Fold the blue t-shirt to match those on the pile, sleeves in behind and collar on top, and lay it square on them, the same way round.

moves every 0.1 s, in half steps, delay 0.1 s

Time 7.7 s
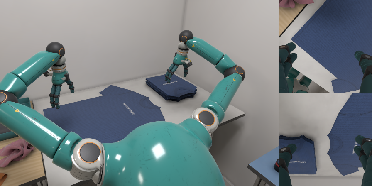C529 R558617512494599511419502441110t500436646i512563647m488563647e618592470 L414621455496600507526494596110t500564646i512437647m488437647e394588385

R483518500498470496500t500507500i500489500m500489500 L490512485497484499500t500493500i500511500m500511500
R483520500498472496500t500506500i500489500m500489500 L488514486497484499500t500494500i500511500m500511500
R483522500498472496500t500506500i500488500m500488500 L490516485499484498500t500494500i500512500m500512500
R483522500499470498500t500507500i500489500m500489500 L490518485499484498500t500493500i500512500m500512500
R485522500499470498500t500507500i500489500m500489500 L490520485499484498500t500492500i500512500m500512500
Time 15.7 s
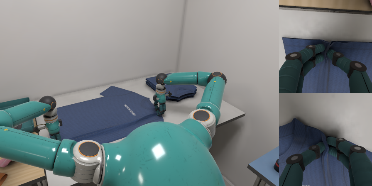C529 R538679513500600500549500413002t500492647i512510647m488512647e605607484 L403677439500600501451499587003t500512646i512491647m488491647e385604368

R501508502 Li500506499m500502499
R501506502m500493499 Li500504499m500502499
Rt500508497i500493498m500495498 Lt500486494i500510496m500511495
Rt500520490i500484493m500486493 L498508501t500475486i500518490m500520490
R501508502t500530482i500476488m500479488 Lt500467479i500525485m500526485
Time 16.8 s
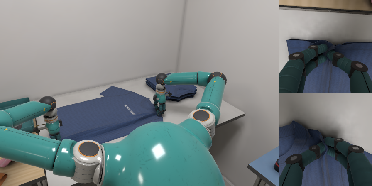C529 R538679513500600500549500413000t500492645i512506646m488508646e606607484 L403678439500600501451499587000t500511645i512496646m488496646e385605369

hold
R501508502 L500508500
hold
hold
L498506501
R501506502
hold
hold
hold
R501508502
hold
L500508500
hold
hold
R501506502 L498506501
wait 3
R499492503 L498492501
R498478505499500498500 L497478503498502501500
R497470508 L494468507
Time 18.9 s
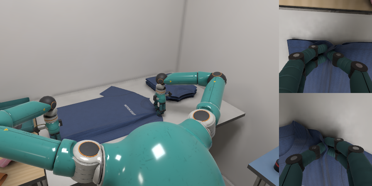C529 R538678513500600500549500413000t500493645i512506646m488508646e605607484 L403677440500600500451500587000t500510645i512496646m488496646e385604368

R497468508 L495466509
R497468508503500501500 L495468509
R495468509503500503500 L495470509503500501500
R494468511503500503500 L494470511505500502500
R494468511504500500500 L492468512505500502500
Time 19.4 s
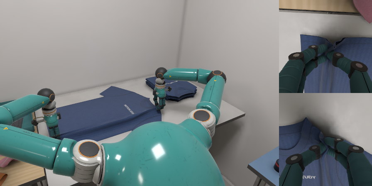C529 R537669516499600501549502413000t500493645i512506646m488508646e605604484 L401667442499600501452499588000t500510645i512496646m488496646e386602369

R492470512504500500500 L493470514503500503500
R493474514503500501500 L493474514
R495484509 L495484509503500501500
R499494503 L499494503
hold
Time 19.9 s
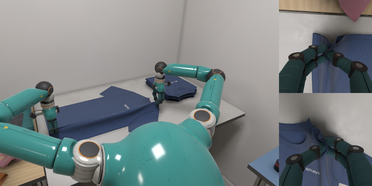C529 R535662519498600504549504413000t500493645i512506646m488508646e603603484 L400661445498600504452496588000t500510645i512496646m488496646e386601370

hold
hold
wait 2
R503502501
hold
hold
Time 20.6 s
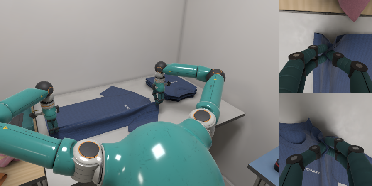C529 R535662519498600504549504413000t500493645i512506646m488508646e603603484 L400661445498600504452495588000t500510645i512496646m488496646e386601370

hold
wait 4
R495480509503500503500 L493482509503500501500
R488462518507500506500 L489462520506500504500
R487454522509500505500 L487454522507500506500
R487456522508500503500 L487456522506500504500
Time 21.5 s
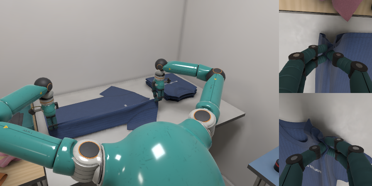C529 R534657521496600507549508413000t500493645i512506646m488508646e603602484 L398656448496600507452492587000t500510645i512496646m488496646e386600370

R486456523508500503500 L486458523508498503500
R486456523508500503500e487482499 L486458523509498505500e506484509
R487454522509500505500 L486456525509500505500
R489456522507502506500 L486456525506500504500
R487458522506502504500 L487458522506500504500
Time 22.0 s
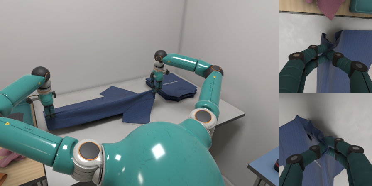C529 R530645528492599515548517414000t500493645i512506646m488508646e600598484 L394644454492599514452484586000t500510645i512496646m488496646e388597373

R486456523508500503500 L486458523509500505500
R486456523509500505500 L486456523509500505500
R487458522509500505500 L486456525509500505500
R487456522508500503500 L486458525509500505500
R487456522508500503500 L486458523509500505500
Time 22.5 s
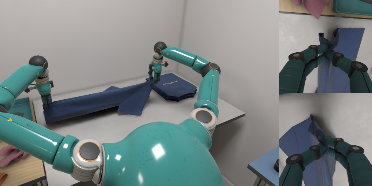C529 R526631535488597522547525415000t500493645i512506646m488508646e594594485 L390631462488597522453475585000t500510645i512496646m488496646e390594378

R486458523509500505500 L486458523509500505500
R486458525509500505500 L486458525509500505500
R488458524509500505500 L486458525509500505500
R488458524509500505500 L486458525509500505500e511482517
R486456525509500505500 L486458525509500505500e513480516
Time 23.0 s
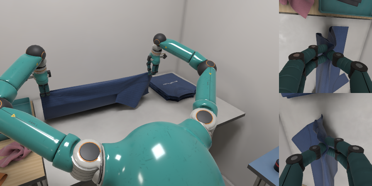C529 R522620542483594529546534418000t500494645i512506646m488507646e589591485 L386619469484594529454467582000t500510645i512496646m488496646e392590383

R487460522509500505500 L487460522507500506500m500523487
R493476514 L493476514
L497492503503500501500
L498500501
hold
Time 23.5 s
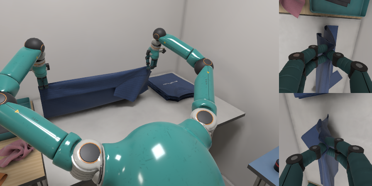C529 R520614545481593533545538419000t500494645i512506646m488507646e586590485 L385613472482593532455463581000t500510645i512496646m488496646e394588385

hold
hold
hold
hold
hold
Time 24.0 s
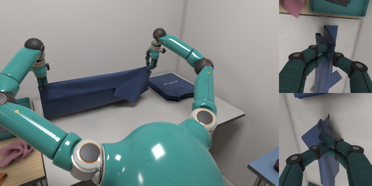C529 R520614545481593533545538419000t500494645i512506646m488507646e586590485 L385613472482593532455463581000t500510645i512496646m488496646e394589385

hold
hold
hold
hold
hold
